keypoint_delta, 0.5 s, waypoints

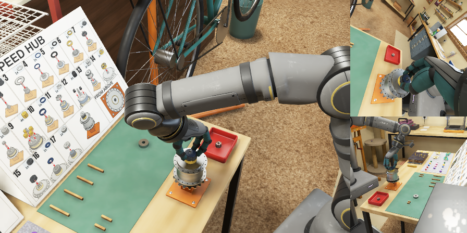R 35 601 538, 0 100 0, 86 0 50, 18, tips 11 24 104, 21 54 105, 6 56 105. Camera 722, 0 68 74, 100 -1 0

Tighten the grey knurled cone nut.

R501500499490501504508501498t500497500i500505500m499502500
